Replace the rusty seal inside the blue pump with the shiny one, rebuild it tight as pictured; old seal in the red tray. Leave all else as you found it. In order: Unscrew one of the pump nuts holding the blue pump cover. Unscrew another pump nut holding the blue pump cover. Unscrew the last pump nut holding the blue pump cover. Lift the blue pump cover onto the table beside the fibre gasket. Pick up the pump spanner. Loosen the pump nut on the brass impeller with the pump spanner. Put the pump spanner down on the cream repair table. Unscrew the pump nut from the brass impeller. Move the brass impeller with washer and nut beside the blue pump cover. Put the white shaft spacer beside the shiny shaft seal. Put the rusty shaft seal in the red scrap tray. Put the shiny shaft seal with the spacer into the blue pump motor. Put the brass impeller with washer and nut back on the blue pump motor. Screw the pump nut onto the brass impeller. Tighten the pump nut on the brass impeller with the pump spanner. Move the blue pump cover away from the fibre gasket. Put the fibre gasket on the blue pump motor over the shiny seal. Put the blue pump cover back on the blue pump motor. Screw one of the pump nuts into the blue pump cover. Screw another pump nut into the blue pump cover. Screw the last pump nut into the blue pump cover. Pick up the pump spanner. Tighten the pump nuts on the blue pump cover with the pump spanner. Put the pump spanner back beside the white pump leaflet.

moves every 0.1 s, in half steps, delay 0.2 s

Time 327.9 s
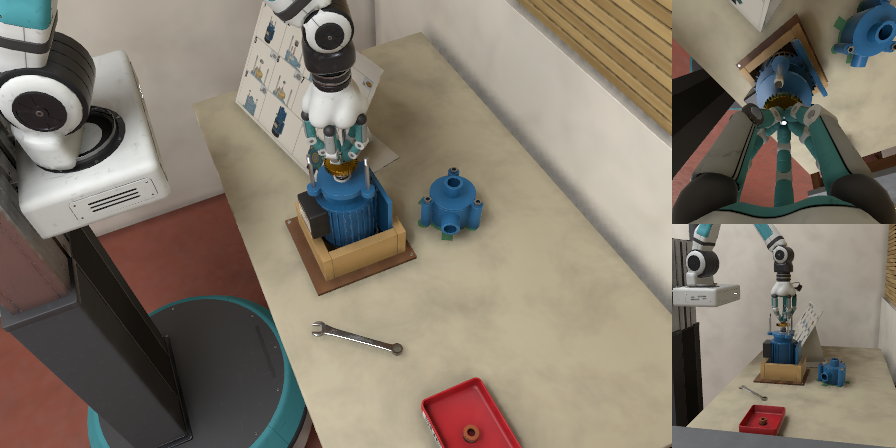C552 R485679431500600500531500405010t500487647i512497647m508511647r492511647l488495647e417541421

R497506497500606500500
R496506499502606500500r500495498
R496506499502606500500
R496506499500608500500m497499498l504500498
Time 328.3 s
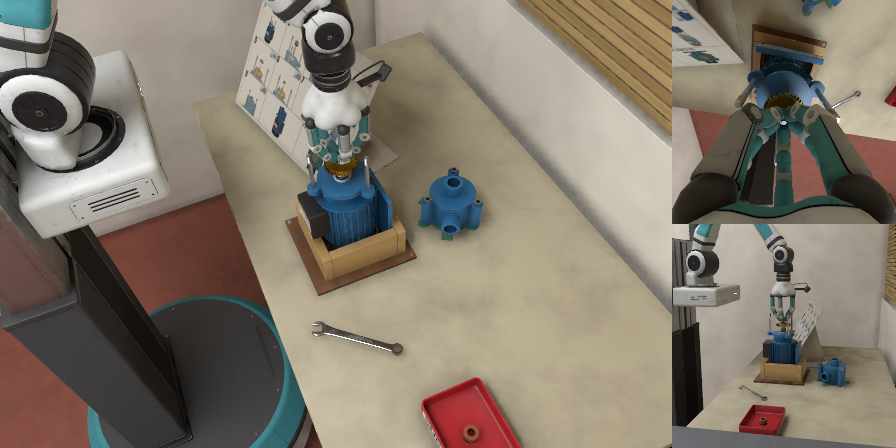C552 R485679431500600500455500411010t500487647i512496647m508510647r492511647l488495647e417541421

R496506499500598502500
R496506499500558502500r501496498l504501498
R496506499500522500500
Ri498501499m497498499r502496499
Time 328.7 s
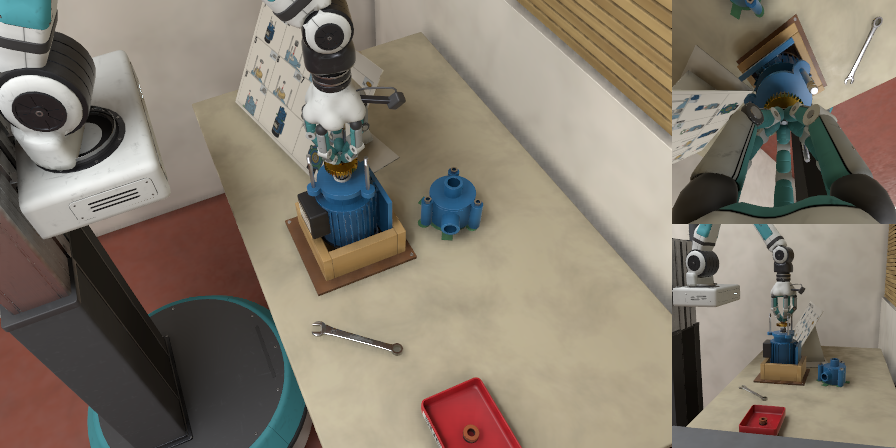C552 R485679430500600500408500461010t500487647i512496647m508511646r492510647l488495647e417541421

Rl504501499
R496504499
R496496499r502496498
R497490497500490502500l504502498
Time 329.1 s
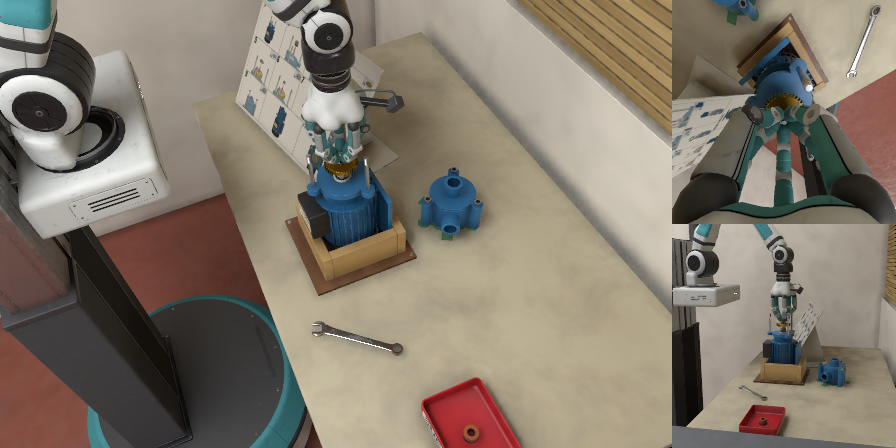C552 R485679431500600500406500465009t500487647i512496647m508511647r492510647l488495647e417541421

R499490498500452500500i497501498
R499496498500414500500t500502499i498500499m499499499r501499499l501501499
R498498500502396500500t500499501i500499500m501500500r500501500l499500500
R498498500502394500500
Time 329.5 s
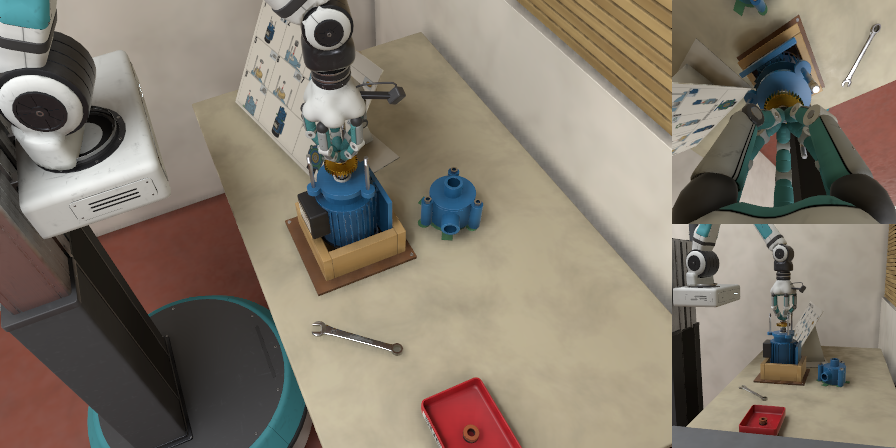C552 R484678430500600500417500444006t500489646i511497646m506510646r493509646l489496647e416541421

R499498498500394500500t500499501
R499500498500392500500
R499500498500392500500
R499498498500394500500
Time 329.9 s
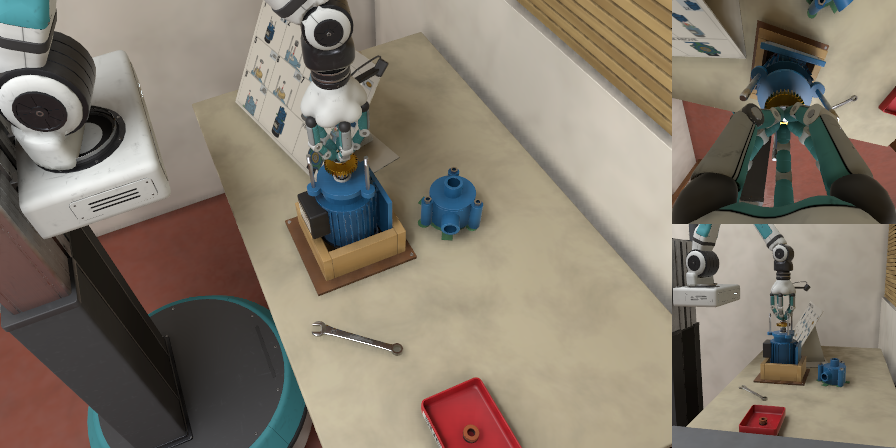C552 R484678431500600500482500402009t500488647i512496647m507510647r492510647l488496647e416541421

R499498498502394500500
R498498500502394500500
R499500498500394500500
R499500498500394500500
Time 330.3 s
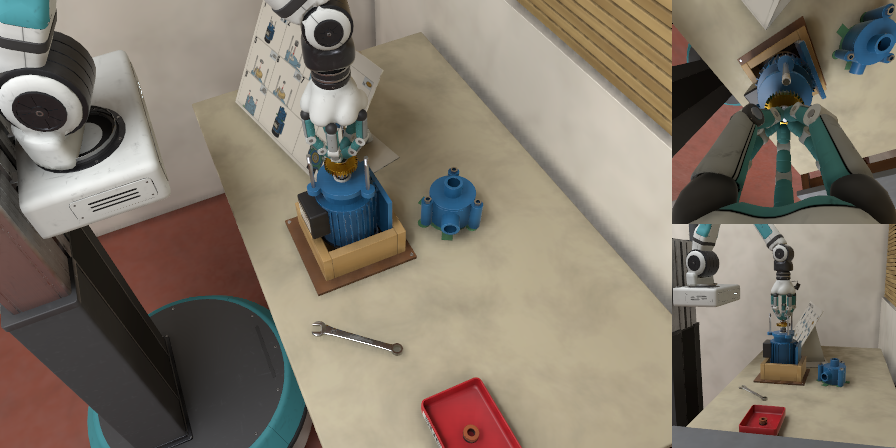C552 R484678430499600500558500418009t500488647i512496647m507510647r492510647l487496647e416541421

R498498500500394500500
R500498500500392500500
R499498498500392500500
R499500498502394500500
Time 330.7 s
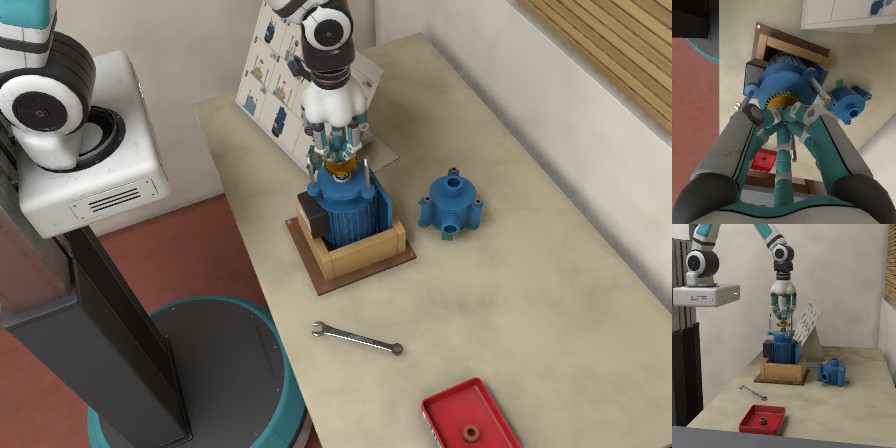C552 R484678431500600500599500484009t500488647i512496647m507510647r492510647l487496647e416541421

R499500498502394500500
R499498498500394500500
R499498498500394500500
R498498500500394500500
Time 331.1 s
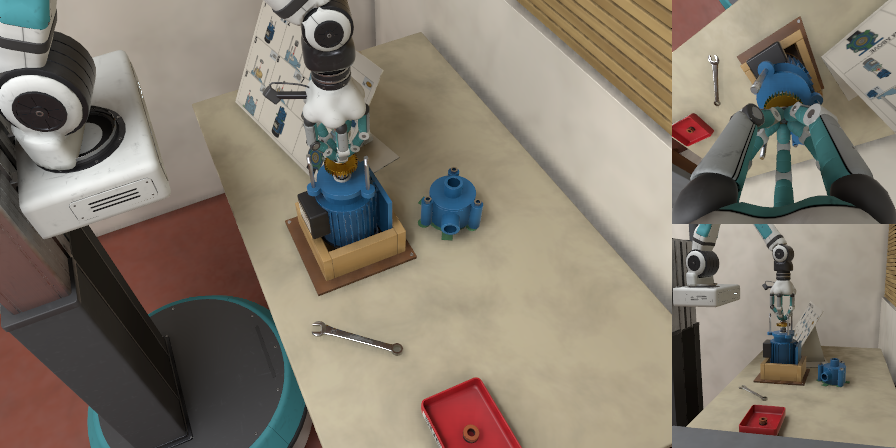C552 R484678430500600500581500559009t500488647i512496647m507510647r492510647l487496647e416541421

R498500500500392500500
R498498500500392500500
R499498498500394500500
R499498498502394499500
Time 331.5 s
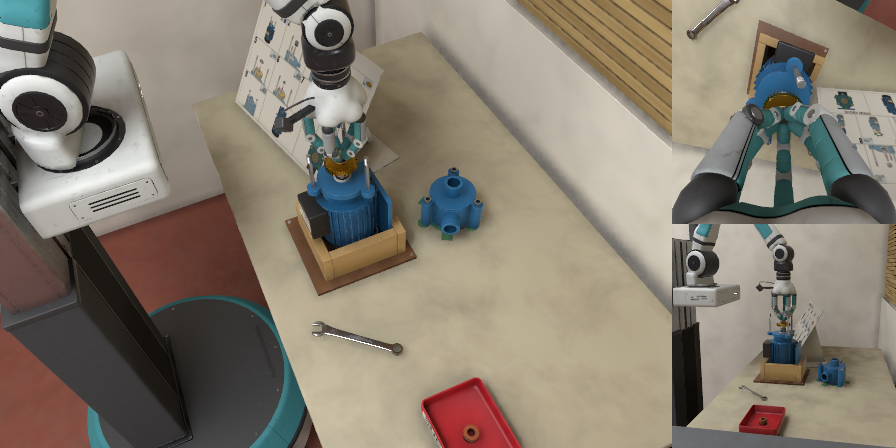C552 R484678431499600500514500599009t500488647i512496647m507510647r492510647l487496647e416541421

R499500498502394500500
R499500498500394500500
R500498498500392500500
R498498500500392498500
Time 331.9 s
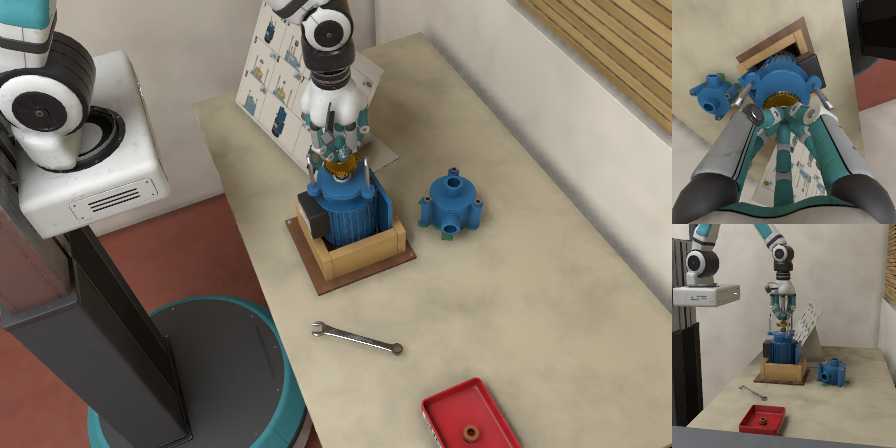C552 R484678430499600500439499580009t500488647i512496647m507510647r492510647l487496647e416541421

R498498500500396498500
R499498498500426500500
R499498498500468500500
hold
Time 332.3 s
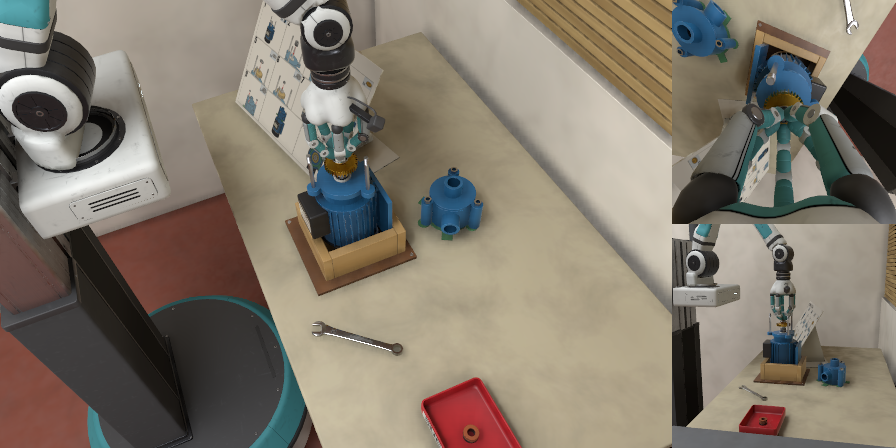C552 R484678431500600500401500515009t500488647i512496647m507510647r492510647l487496647e416541421

hold
R499508498500500500500
R499516498500506500500
R499512498500544500500
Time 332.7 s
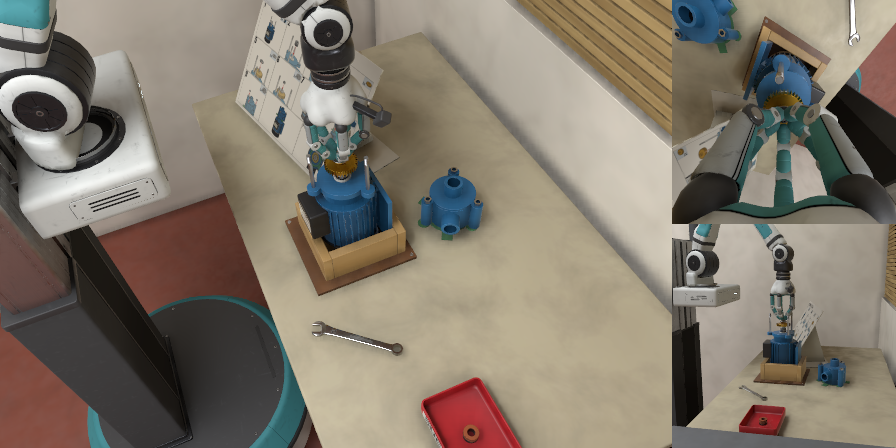C552 R484678431500600500400500508009t500488647i512496647m507510647r492510647l487496647e416540421

R496506499500584500500r501500500
R496506499500602500500t500501499i499501500
R498506500500606500500
R498506500502606500500
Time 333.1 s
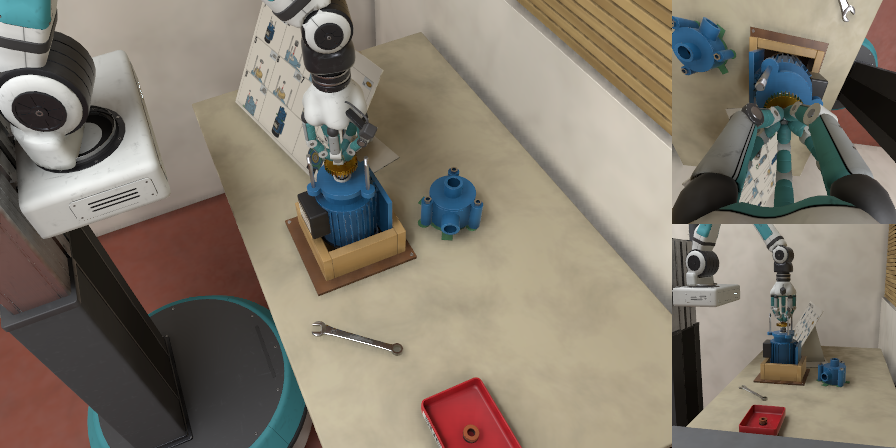C552 R485679431500600500412500547010t500487647i512495647m508510647r493511647l488496647e417541421

R496506499502606500500
R497506497500606502500i499502500
R496506499500606502500t500502499m499499500l502500500
R498506500500608500500i499503499r500499499l502499499
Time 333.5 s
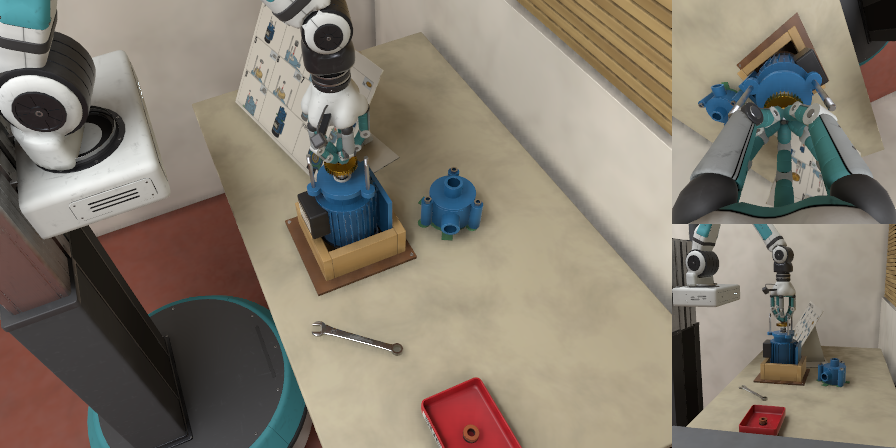C552 R485679430500600500470500595010t500486647i512495647m508511647r493511647l487496647e417541421

R496506499500608500500m498499499r500498499
R496506499500606500500m498499499
R498506500500606500500i499503499
R499506498500606500500t500503498l503498499
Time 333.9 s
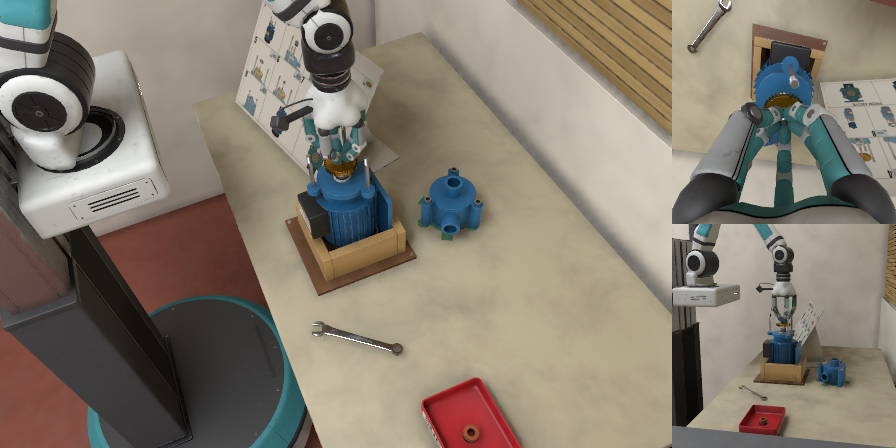C552 R484679430500600500546500589010t500487647i512496647m508510647r493511647l487497647e417541421

R499506498502606500500
R496506499502608500500t500503499
R496506499500608502500
R496506499500606502500r500497499l504498499
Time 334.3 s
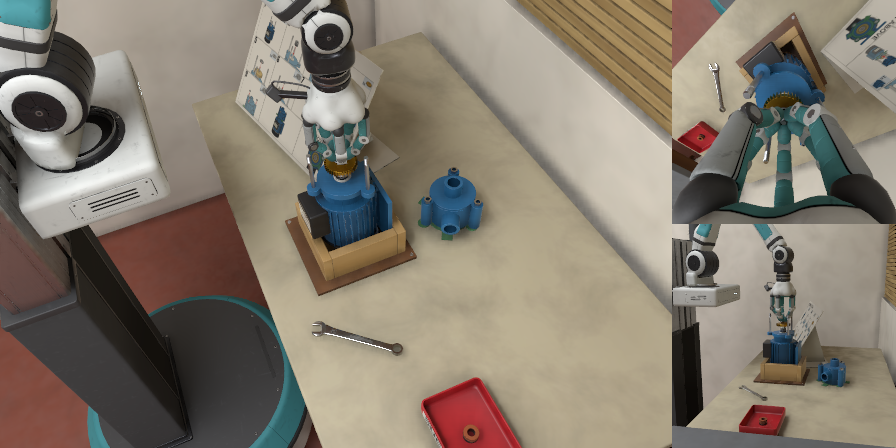C552 R485679431500600500595500531010t500487646i512496646m508510647r493511647l487497647e417541421

R499506498500606500500
R497506497500608500500
R497506497500608500500m498499500
R499506498500606500500l503498499
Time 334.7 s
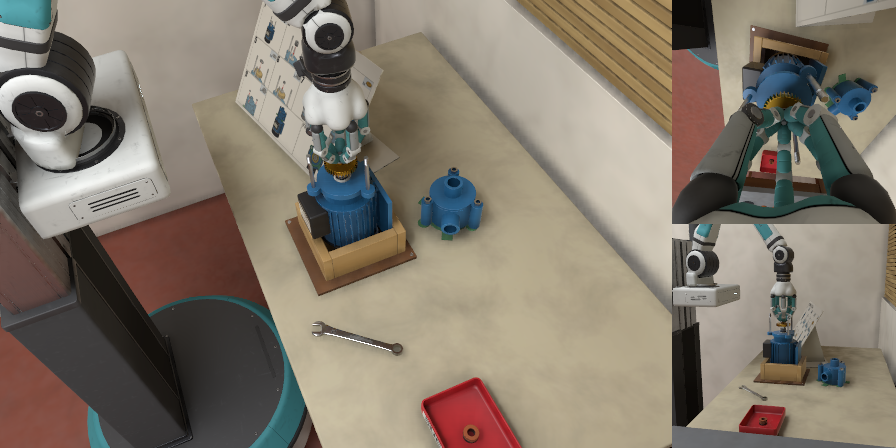C552 R485679431500600500589500455010t500487647i512496647m508510647r493511647l488496647e417541421

R498506500500606500500
R496506499500606500500m496500499
R497506497500606500500i499500500r500496499
R497506497502608500500m496501499l503499499
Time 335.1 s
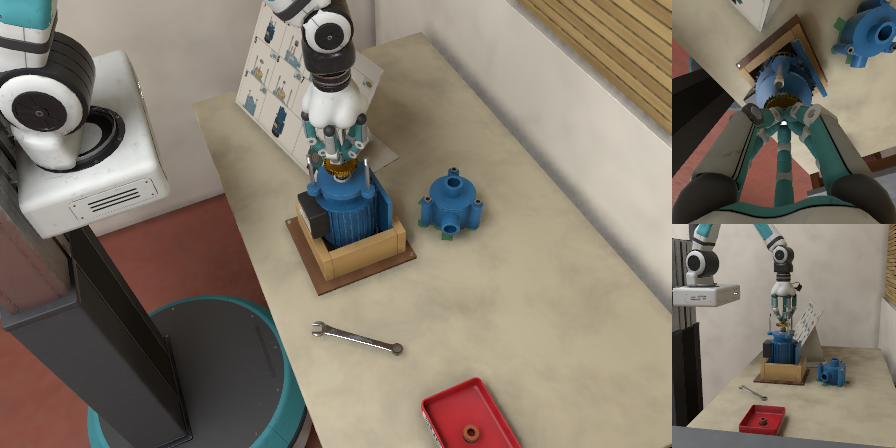C552 R485679431500600500532500405009t500487647i512497647m509509647r493511647l488496647e417541421

R496506499502608500500
R496506499500606502500i500501500m495501499
R496506499500606502500t500503498i500502500l503500499
R497506497500606500500
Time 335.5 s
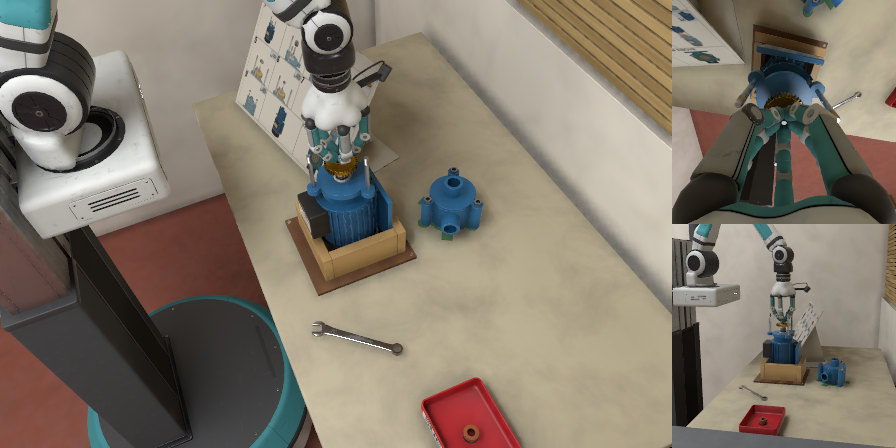C552 R485679431500600500456500410009t500487647i512495647m508510647r493510647l488495647e417541421

R497506497500598500500
R496506499500560500500
Ri500503499
hold
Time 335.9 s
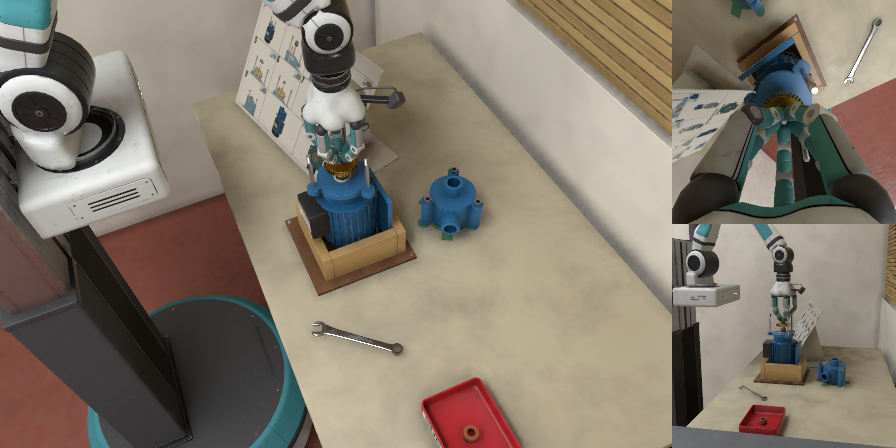C552 R485679430500600500408500461009t500488646i512495647m507511647r492510647l488496647e417541421

Rm497499499
R498504500t500502499
R499496498i498503500
R499490498500492500500l502500499
R498490500500454500500m498498499r501499499l501501499
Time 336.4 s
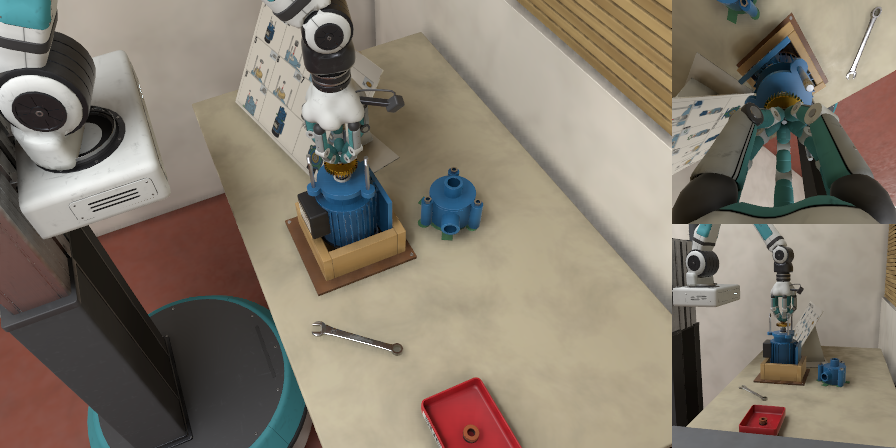C552 R484679431500600500407500464009t500488646i513496647m507511647r492510647l489496647e417541421

R498494500500416500500t500501500i499499499m501499500r501501500l500501500
R499498498500400500500t500499500
R499500498500396500500i500498500
R499500498502394500500i500499500m501500500
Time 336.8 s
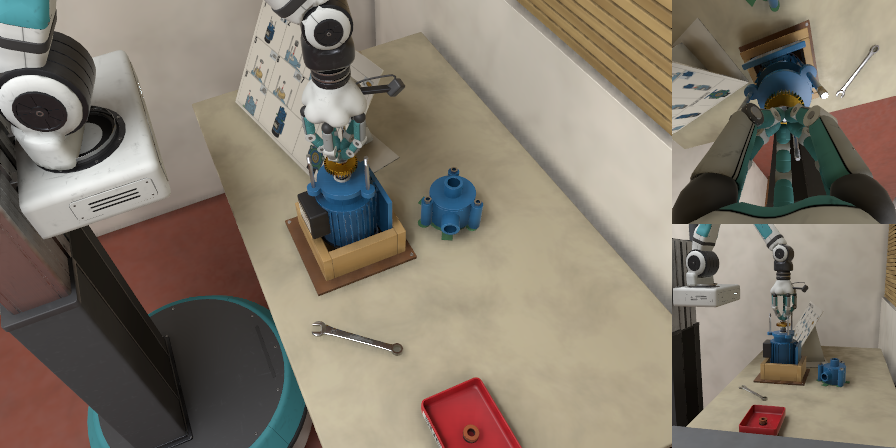C552 R484678431500600500430500429008t500488646i512497647m506511647r492510647l488496647e416541421

R499498498502394500500
R499498498500396500500
R498498500500396500500
R498498500500396500500
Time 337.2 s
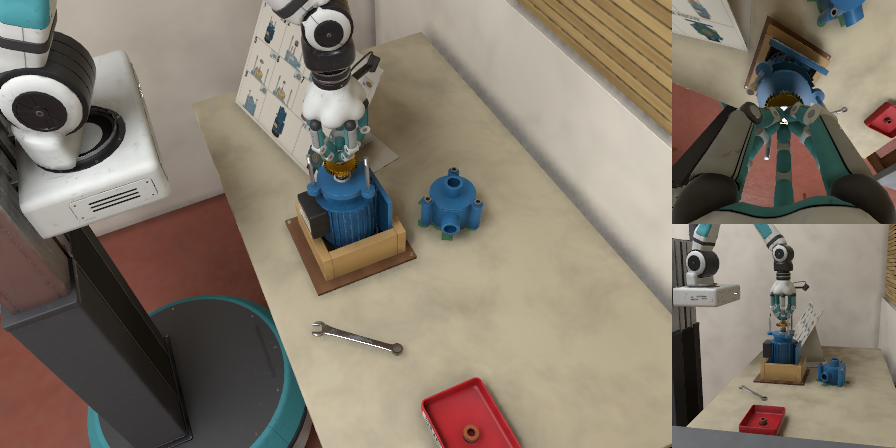C552 R484678430500600500500500400010t500487646i512496647m507511647r492510647l488496647e416541421

R499498498500396500500
R499500498500396500500
R499500498500394500500
R499500498502394500500
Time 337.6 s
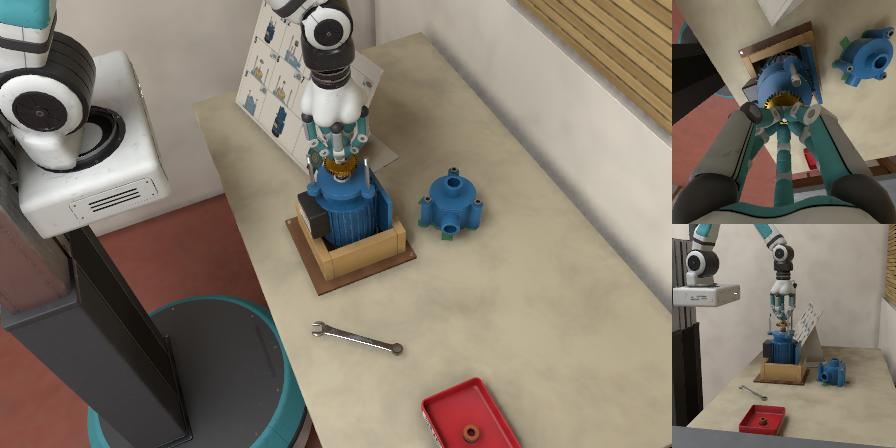C552 R484678430500600500570500429010t500487646i512496647m508511647r492510647l488496647e416540421

R498498500502396500500
R498498500500396500500
R499498498500396500500
R499500498500396500500
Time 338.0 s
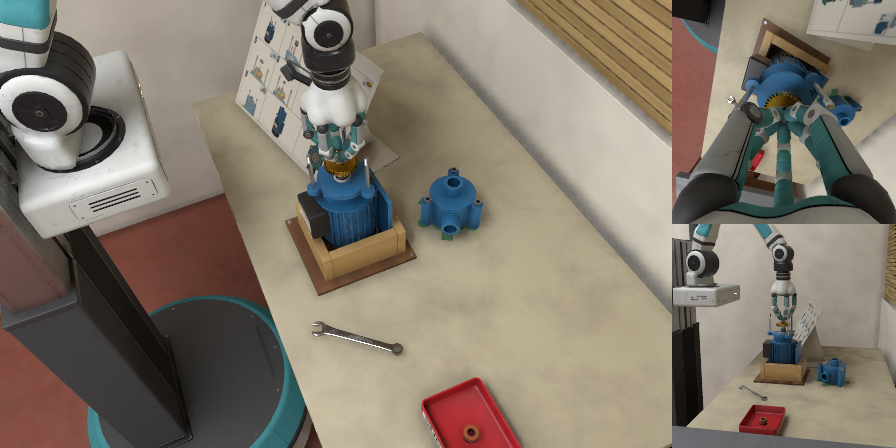C552 R484678431500600500600500499010t500487646i512496647m508511647r492510647l488496647e416541421

R499500498500396500500
R498498500500394500500
R498498500500394500500
R499498498500396500500
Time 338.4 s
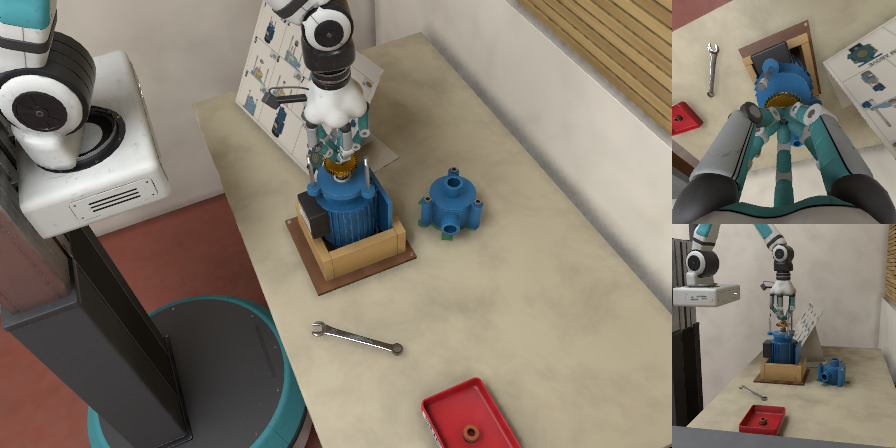C552 R484678430499600500572500570010t500487646i512496647m508511647r492510647l488496647e416541421

R499498498500396500500
R499498498502396500500
R498500500502396500500
R499500498500396498500
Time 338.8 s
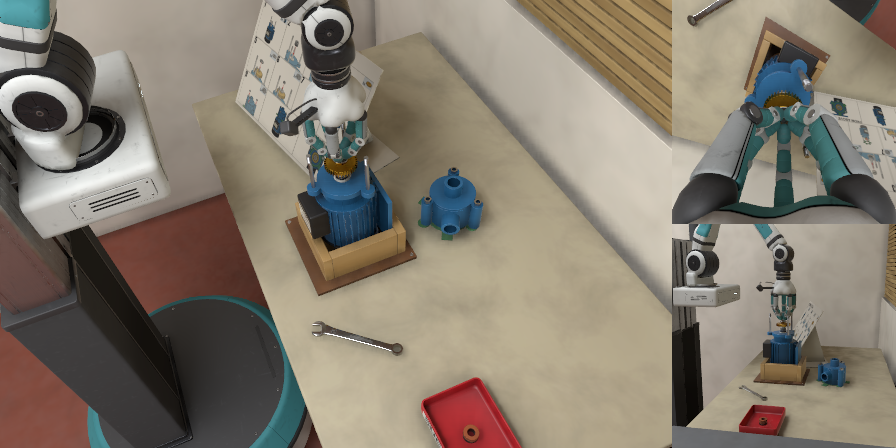C552 R484678430499600500502500600010t500487646i512496647m508511647r492510647l488496647e416541421

R500498498500394498500
R499498498500394500500
R498498500500396500500
R498498500500396500500
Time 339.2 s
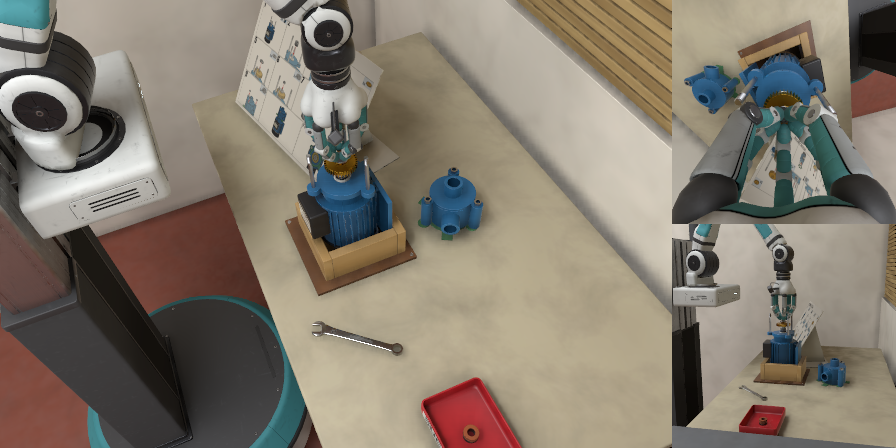C552 R484678431500600500431500572010t500487646i512496647m508511647r492510647l488496647e416541421

R499498498500408500500
R499500498500448500500
R499500498500484500500
hold
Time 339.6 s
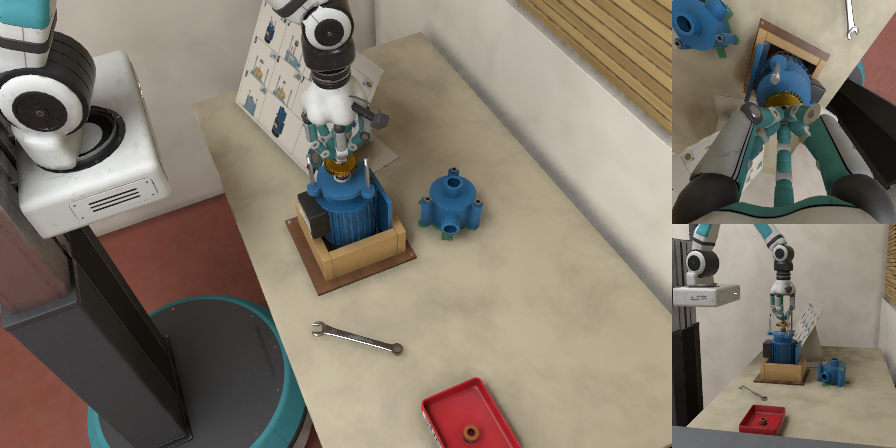C552 R484678430500600500401500511010t500487646i512496647m508511647r492510647l488496647e416541421

hold
R498506500
R498514500t500501501i498501500m499498500r501498500l502501500
R499512498t500504501i495502500m497495500r503496500l505502500
Rt500499500i499500500m499498500r502497500l501500500
